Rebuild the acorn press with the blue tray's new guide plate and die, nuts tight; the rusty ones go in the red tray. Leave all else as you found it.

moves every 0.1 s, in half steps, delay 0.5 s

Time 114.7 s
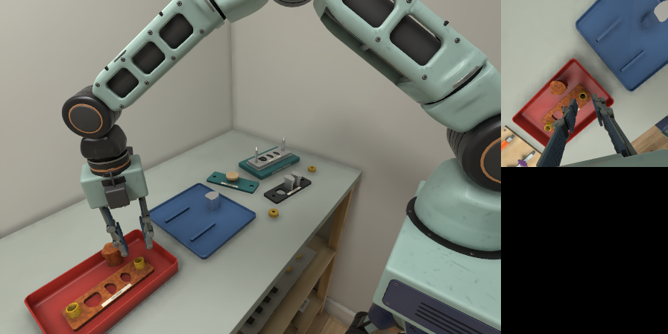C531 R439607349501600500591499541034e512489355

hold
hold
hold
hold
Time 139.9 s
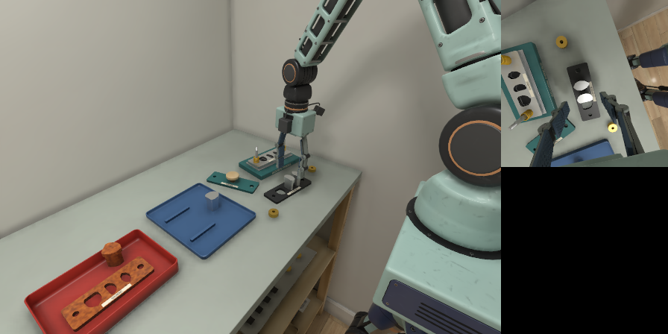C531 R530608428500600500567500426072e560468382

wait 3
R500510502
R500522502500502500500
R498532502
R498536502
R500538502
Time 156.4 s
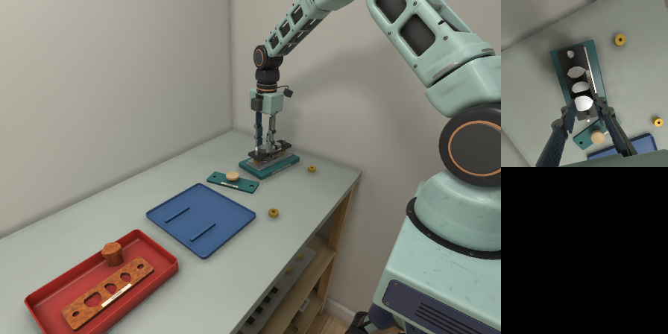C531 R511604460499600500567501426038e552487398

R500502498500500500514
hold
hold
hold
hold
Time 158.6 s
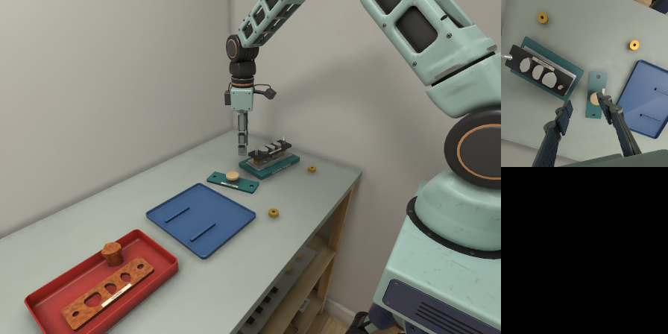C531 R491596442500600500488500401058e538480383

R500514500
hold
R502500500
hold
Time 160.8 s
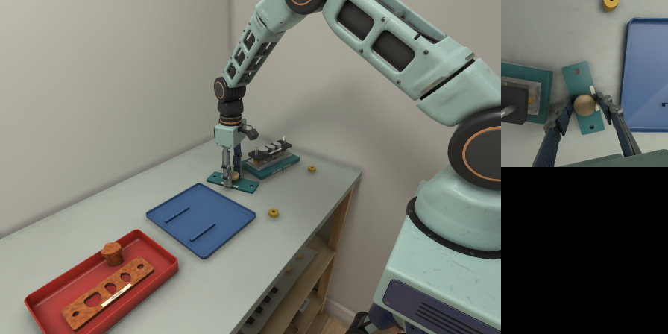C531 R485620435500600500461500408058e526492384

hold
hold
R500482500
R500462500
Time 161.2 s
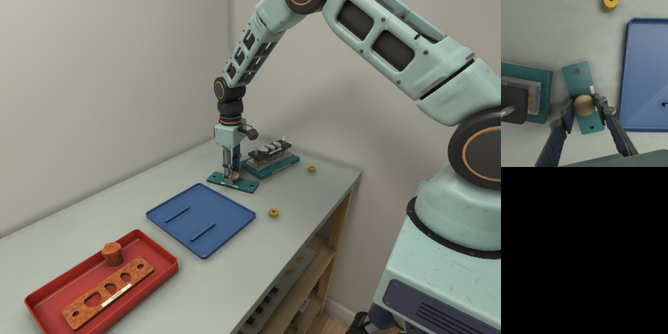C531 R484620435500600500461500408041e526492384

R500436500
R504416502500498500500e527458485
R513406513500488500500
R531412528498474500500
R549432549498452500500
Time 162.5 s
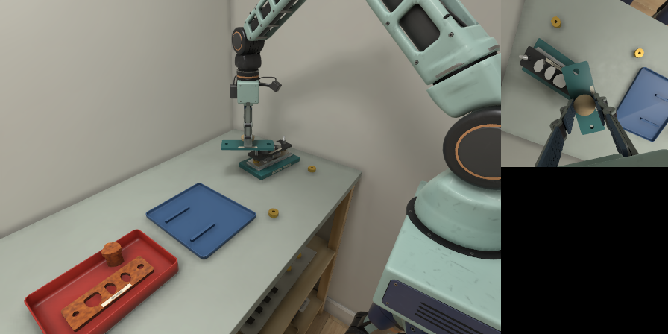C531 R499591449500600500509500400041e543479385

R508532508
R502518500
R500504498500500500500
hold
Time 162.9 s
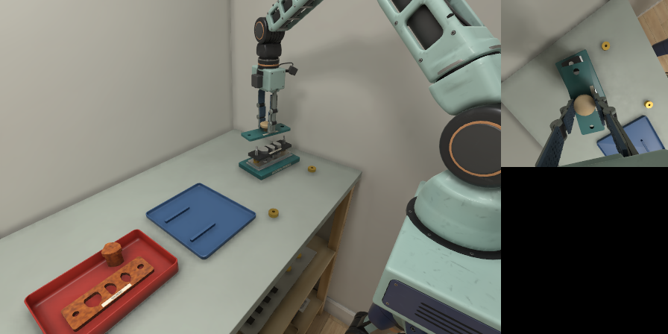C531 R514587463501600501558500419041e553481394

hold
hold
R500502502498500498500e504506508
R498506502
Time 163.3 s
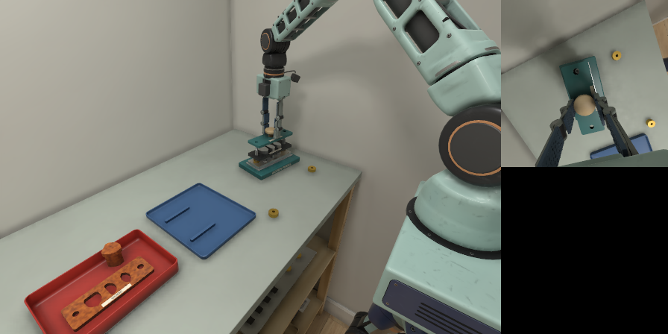C531 R517594466501600501566501425041e554484397

R498514502
R500520500
R500522500
R500520500
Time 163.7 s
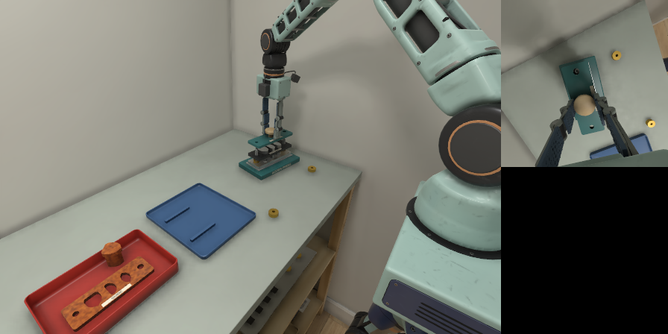C531 R517594466501600501566500425041e554484397

R500518500
R500514500
R500514500
hold
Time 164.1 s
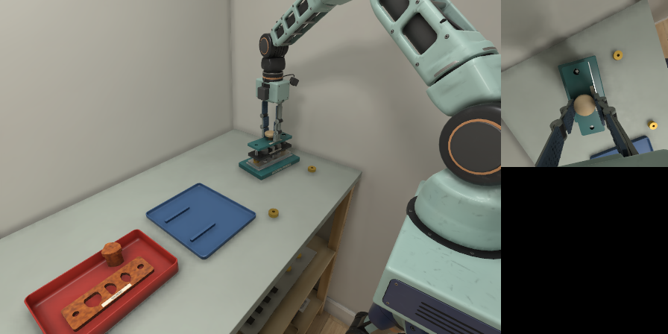C531 R516597466501600500567499425041e554486399

hold
hold
R498504502500500500517
hold
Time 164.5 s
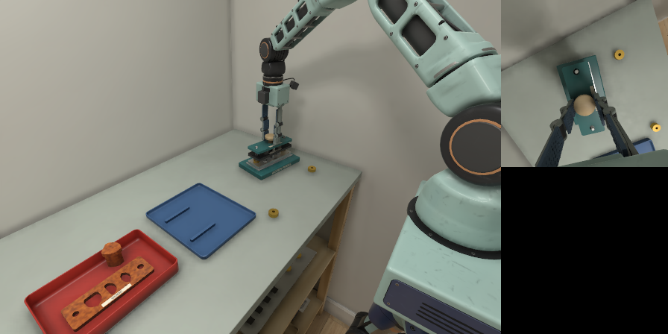C531 R517600467501600501566499425041e553487400

hold
R500500500
hold
hold
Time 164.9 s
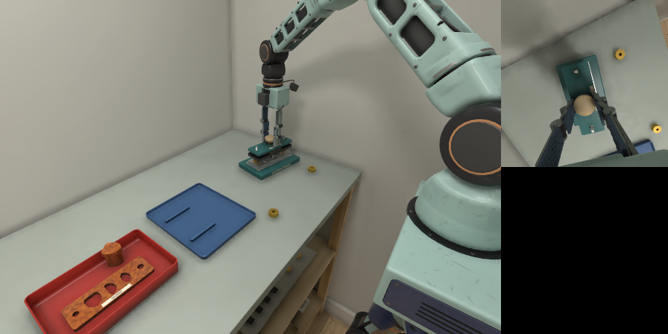C531 R517601466501600500567499425041e553488400

R500484500
R500466498
R504444498
R512436497500500500482
R541454488500506500500
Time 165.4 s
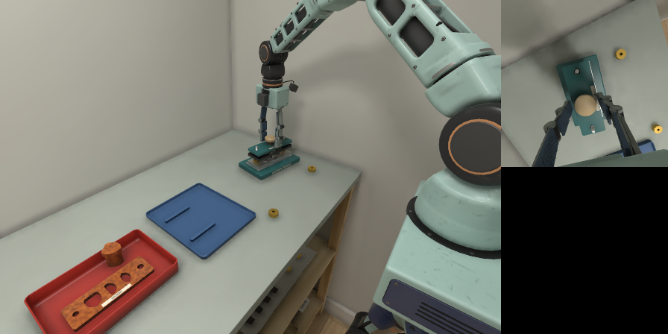C531 R516602467501600500567499425058e553488400

R571486480498514500500
R588514475498516502500
R588532475500516502500
R588540475500516500500
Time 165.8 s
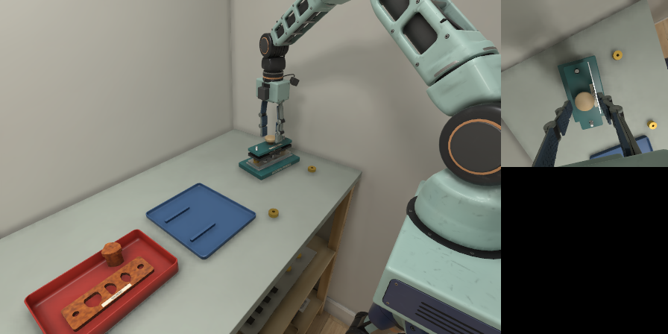C531 R517597466501600500567499425058e554485398

R586544475500516500500
R575554478500514500500e534502508
R563566481498512500500
R537572488
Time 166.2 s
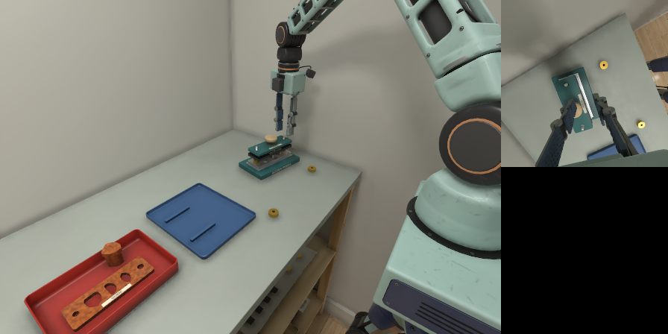C531 R530590463501600500561500420040e561477393

R516572495500502500500
R504556498
R502536500
R500516500
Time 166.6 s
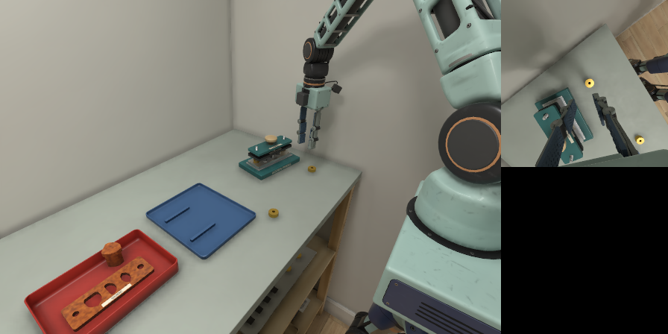C531 R548600457500600501551501414040e568474393

hold
hold
hold
hold
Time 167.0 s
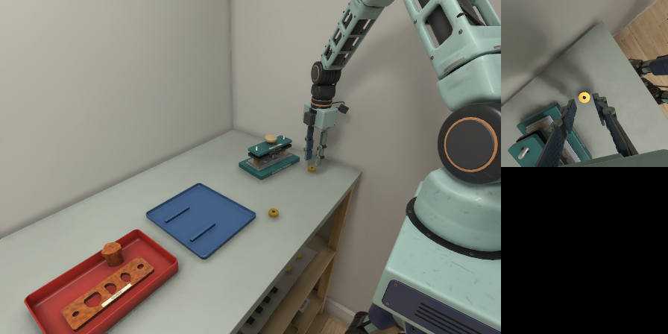C531 R553615456500600500548500412040e569480399

R500510500
R502520500
R502524500
R500520500
R500512500
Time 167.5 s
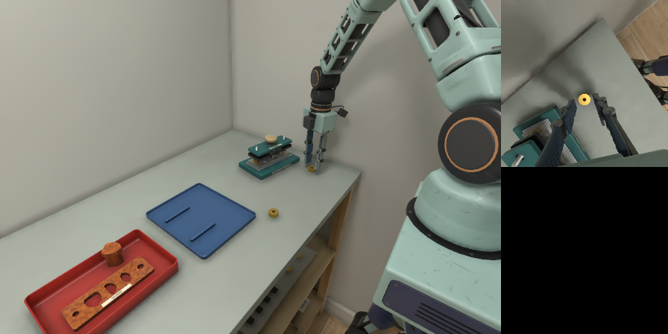C531 R554617456500600500548500412040e569481400

hold
R500500500
R500500500500500498481
hold
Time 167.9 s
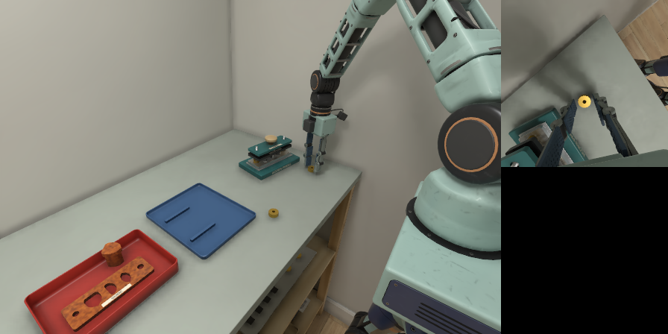C531 R554620456500600500548500412040e569483401

R500500500500500500500
hold
hold
hold
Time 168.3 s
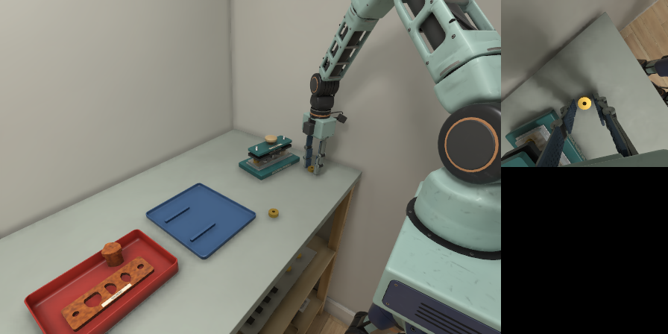C531 R554622456500600500548500412040e568484402

R500500500500500500493
R500500500500500500504
hold
hold
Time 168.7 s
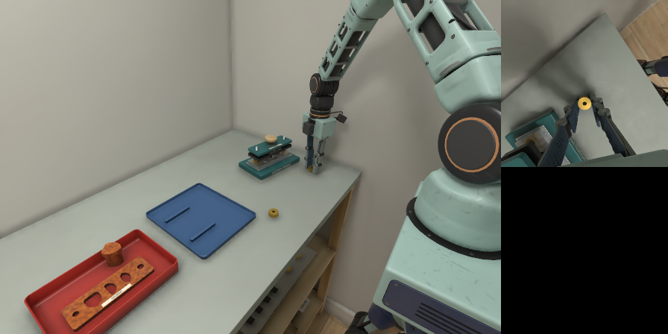C531 R554622456500600500548500412027e568484402

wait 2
R498486500
R498470502
R494450508
R487436515
R474430531500496500500
R464432544500492500500
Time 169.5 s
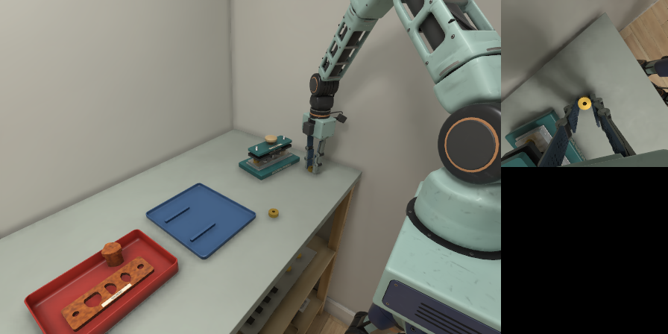C531 R554622456500600500548500412027e568484402

R455436554500492500500
R453442558500492500500e491516514
R451446557500492500500
R453450558500492500500
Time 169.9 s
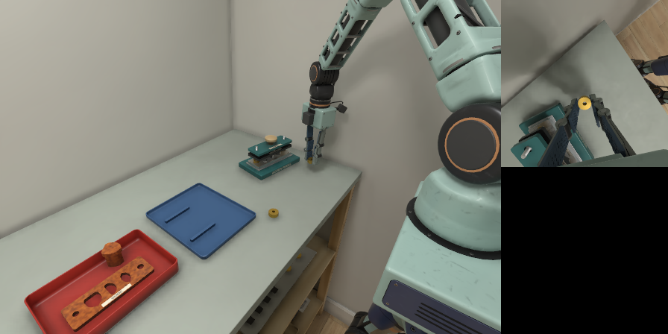C531 R552612458500600500548500412027e568480398

R457478550500492502500
R468510538502494502500
R483526523
R494524508
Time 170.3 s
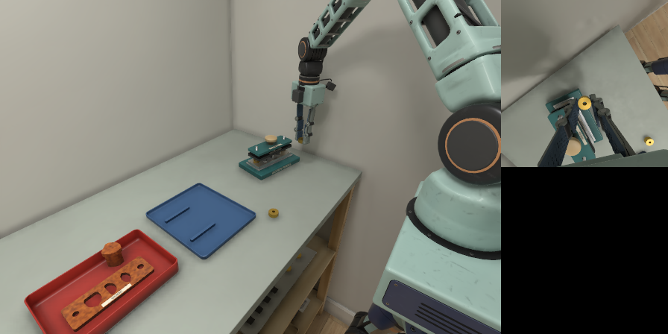C531 R543598468500600500553500415027e566481398

R500516502
R500506500500500500500
hold
hold
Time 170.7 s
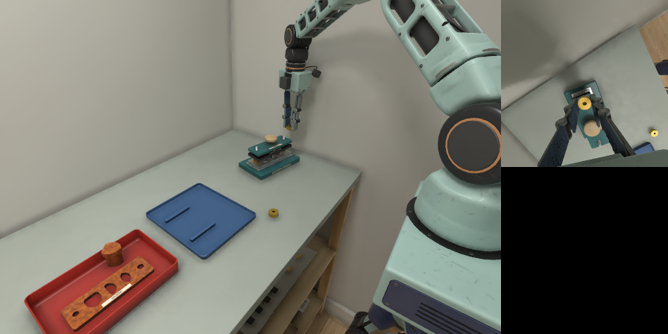C531 R534593479500600499558500418027e562488404

hold
hold
hold
R494500494
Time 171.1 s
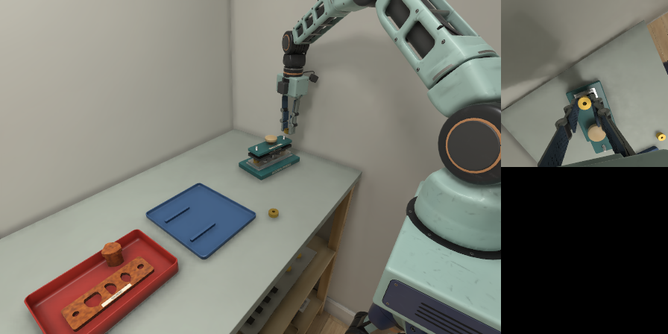C531 R533596480500600500558500419027e561491405

R489500489
R485502489
R487504489500500498500
R492508494
R496510498
R500510500
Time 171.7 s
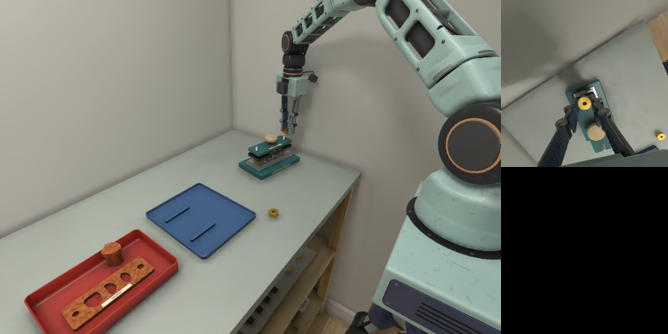C531 R532596479500600500558500419027e561490405

R500508500500508500500
R500506500500546500500
R500504500500586500500
R500502500502604500500
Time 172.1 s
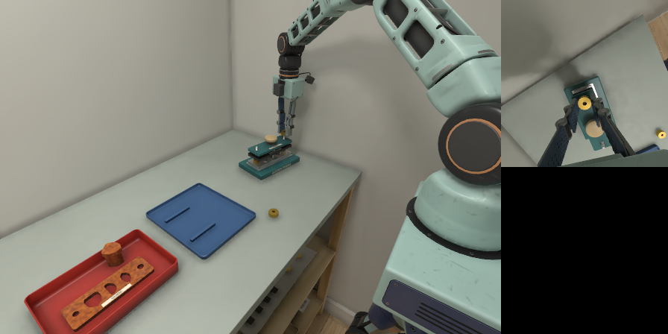C531 R530597478501600500558500419027e559490404

R500502500502600498500
R500500500502564498500
hold
hold
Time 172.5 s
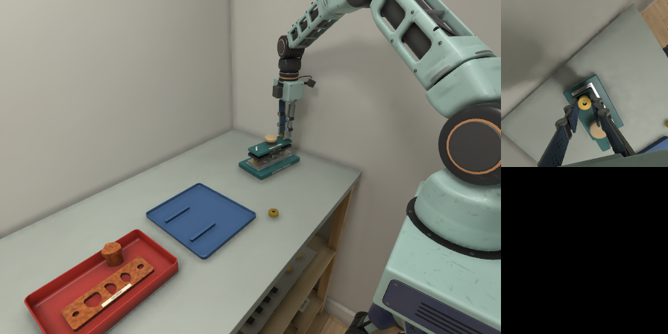C531 R530599478500600500537500407027e558491404

R500500502500500500500
hold
hold
R500500500500500500511
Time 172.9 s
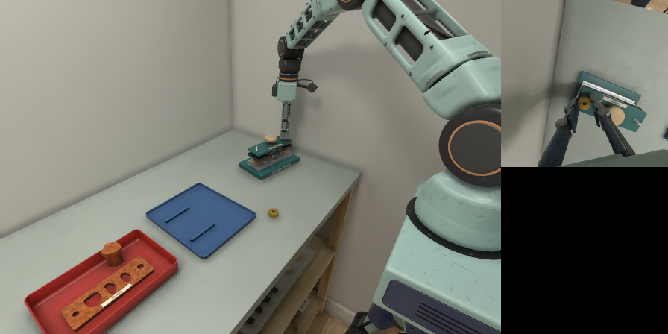C531 R530600477500600500480500402027e553491402

R504500498
R524502493e518488499
R543506490
R538504492
R520502495
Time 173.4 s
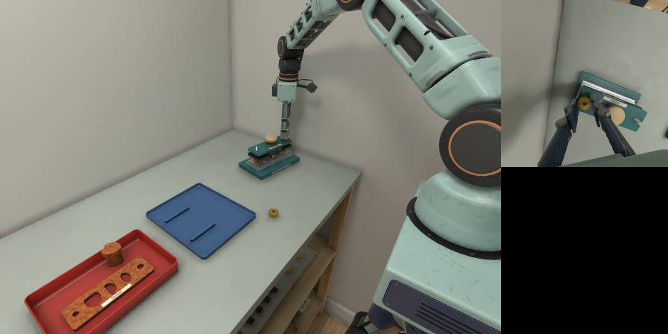C531 R530600477500600500480500402027e553491402

R506500498
hold
hold
R500500500500500500462
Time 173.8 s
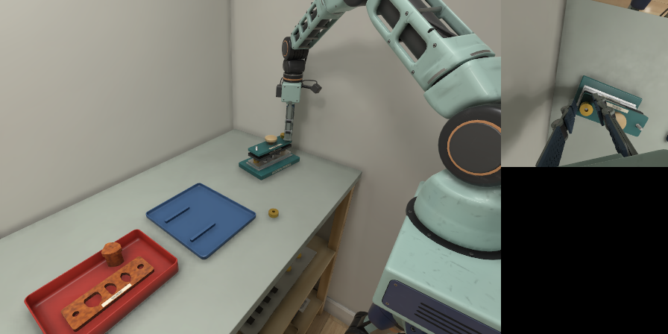C531 R535600477500600500480500402038e556489402

hold
hold
hold
hold
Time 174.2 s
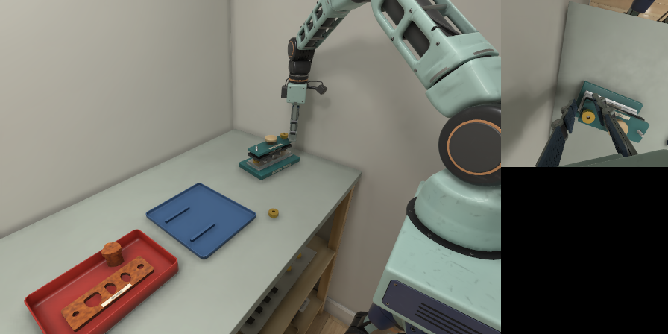C531 R537600476500600500480500402038e557488402

hold
R492500494
R479500481
R469500474
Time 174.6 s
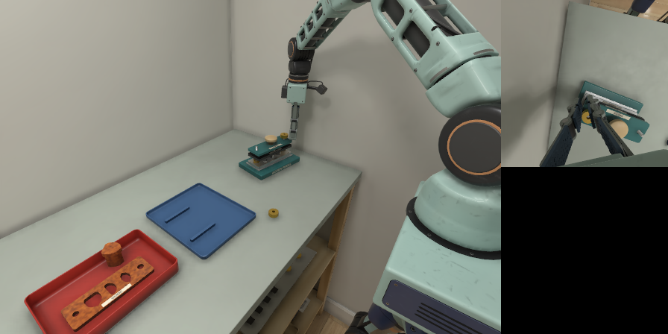C531 R537600476500600500480500402007e557488402

R465500480
R454500494
R450500507
R463500518
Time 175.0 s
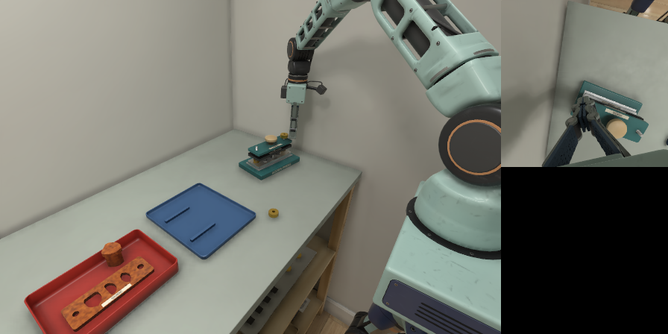C531 R536600475500600500480500402000e557488401

R472500527
R484500539
R499500548
R516500543
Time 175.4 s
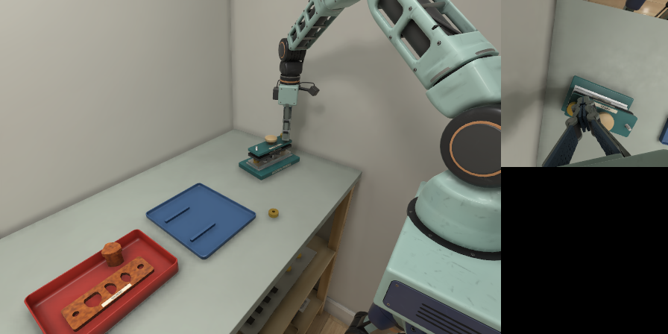C531 R529600471501600500480500402000e553487399

R522500537
R533502528
R545502517
R554500501
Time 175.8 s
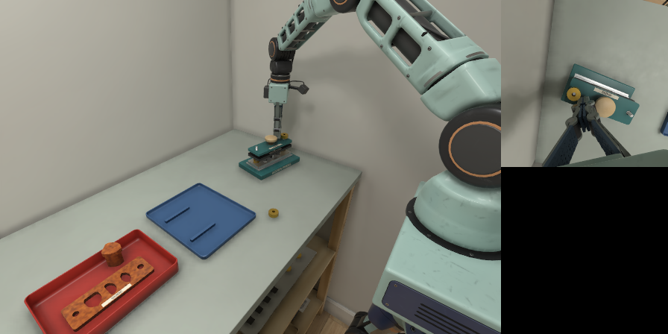C531 R523600476500600499480499402000e550492401

R551500485
R533500478
R524500467
R510500454
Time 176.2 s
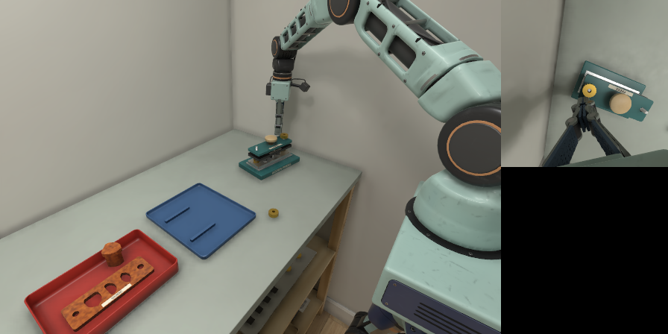C531 R525600483499600500480500402000e552497405

R495500452
R484500461
R476500471
R463500478
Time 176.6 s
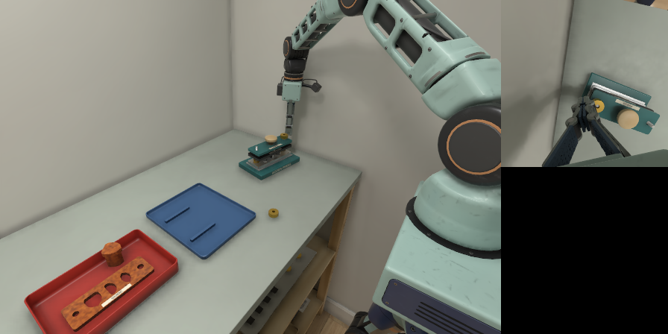C531 R535600482500600501480501402000e555494405

R452500491
R449500509
R461502520e491520512
R474500527
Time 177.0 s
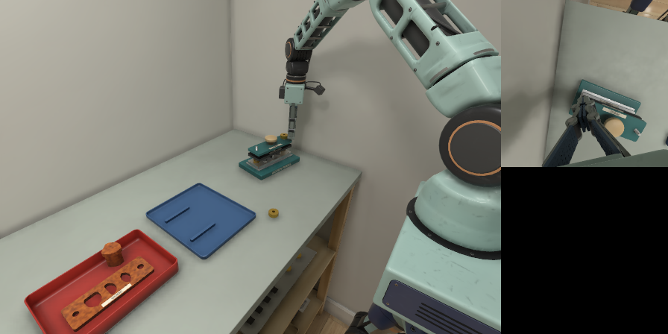C531 R535600473501600500480501402000e555487400

R488500539
R503500546
R516500543
R524500535
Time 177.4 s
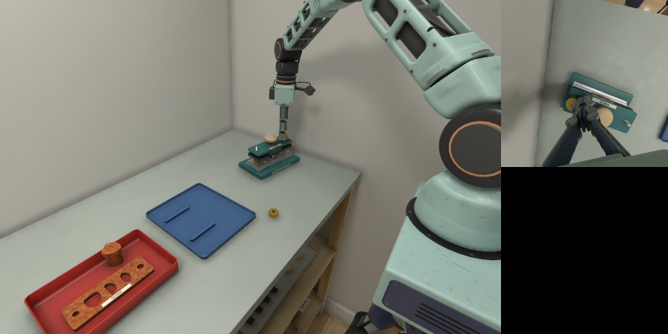C531 R526600472501600499480500402000e551488399

R535500526
R547500515
R556500499
R549500481
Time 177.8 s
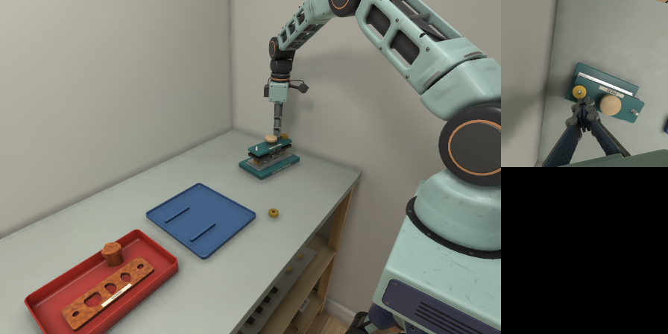C531 R523600479500600499480499402000e551494403

R533500476
R522500465
R508500454
R490500455
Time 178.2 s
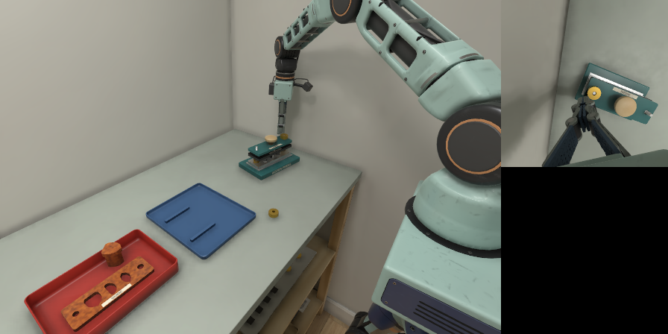C531 R529601484500600500480500402000e553497406

R484500463
R484498471
R487492481
R492488492
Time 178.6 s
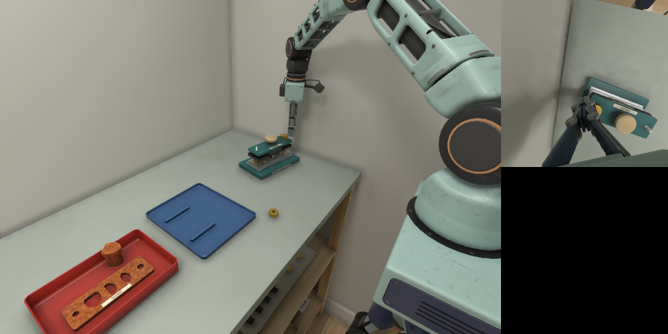C531 R536600481500600501479501402000e556491404

hold
hold
hold
hold
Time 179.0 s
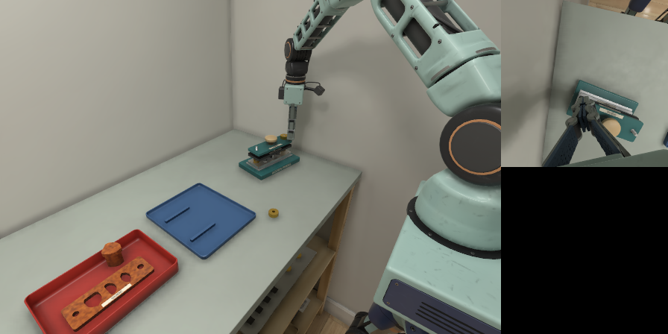C531 R535600472501600500480500402000e555486400

hold
R500484500
R498466496500498500540
R495452480500486500500
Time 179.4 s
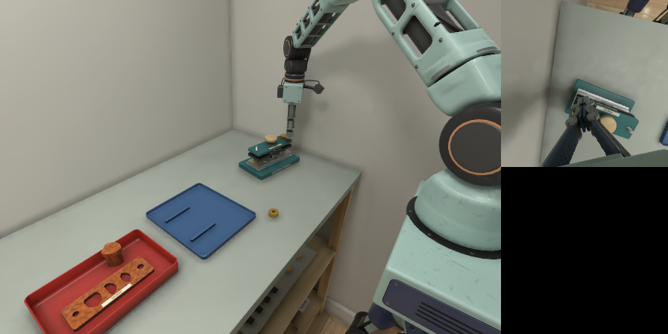C531 R534599471500600500480500402000e555485399

R490454457500470500500
R484480431500448500500
R477508411498428500500e518458461
R473522402498420500500
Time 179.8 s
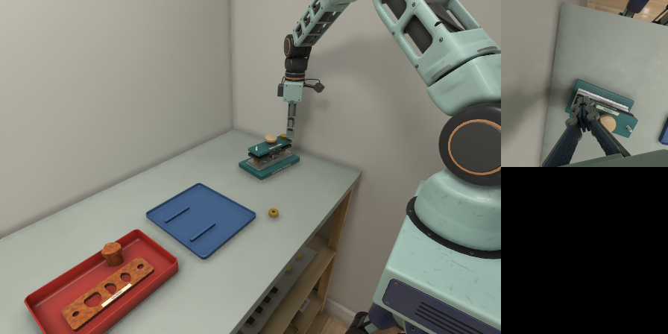C531 R534597471500600500480500402000e555484398

R475524403498422500500
R476526397498420500500
R475526401498422500500
R475526401498422500500
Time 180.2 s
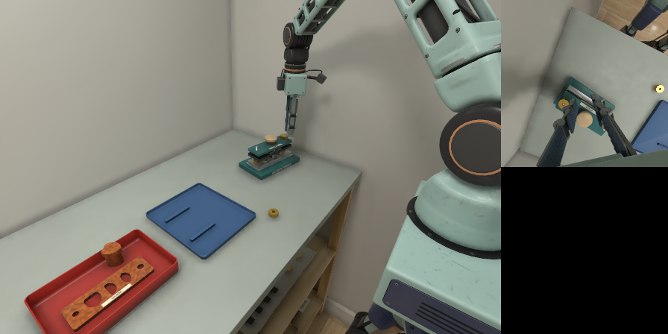C531 R532590463500600501503501400033e557476391

R475526401498422500500
R474526398498420500500
R475526401498422500500
R475530403498420500500e498496492
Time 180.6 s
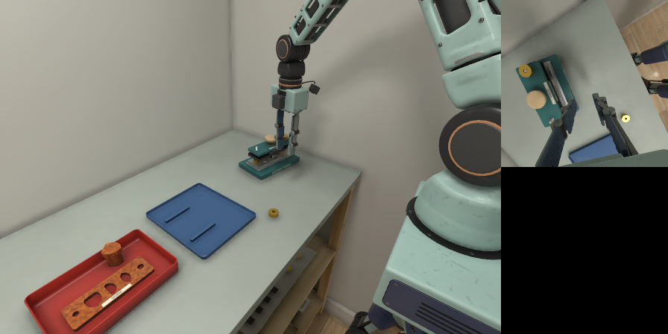C531 R526596438501600501565500424040e560468383

R477534407496422500500e492502500
R482546425496440500500
R487556449498464500500
R493550476500484502500
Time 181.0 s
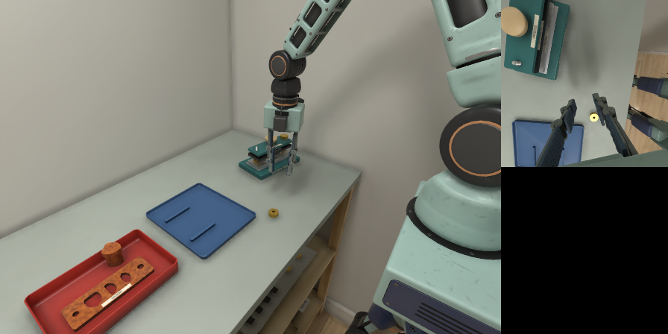C531 R520602416501600501597500475040e560464377

R498536492
R502518498498500500500
hold
R500500502500500500500
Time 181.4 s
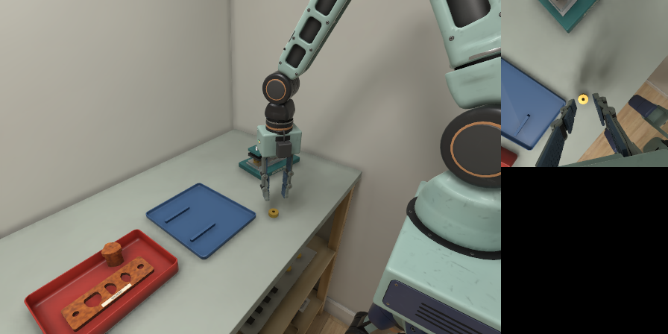C531 R516611398501600500597499525040e556465375

hold
hold
hold
hold
